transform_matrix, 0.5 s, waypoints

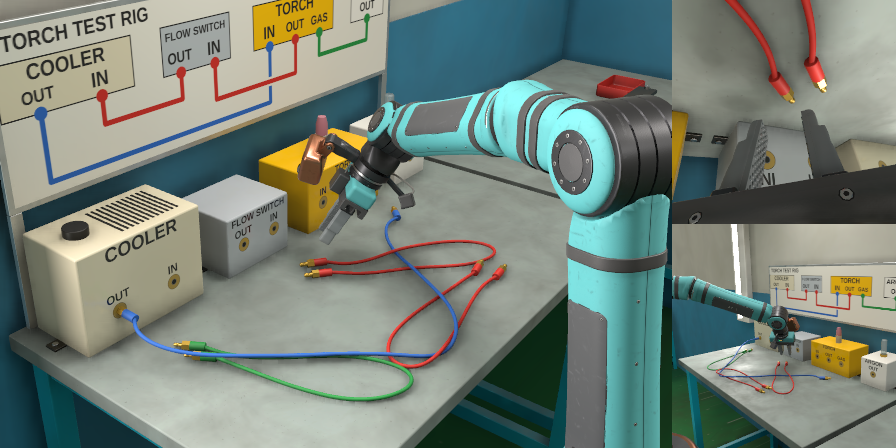R 558 -487 71, 50 14 -85, -28 96 0, 31. Camera 220 771 750, 22 -86 -45, -97 -26 2
matrix: -0.818 -0.283 0.501 0.558 -0.243 0.959 0.145 -0.487 -0.521 -0.003 -0.853 0.071; gripper: 0.031

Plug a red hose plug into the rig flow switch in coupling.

matrix: -0.745 -0.485 0.458 0.546 -0.414 0.875 0.252 -0.495 -0.522 -0.002 -0.853 0.066
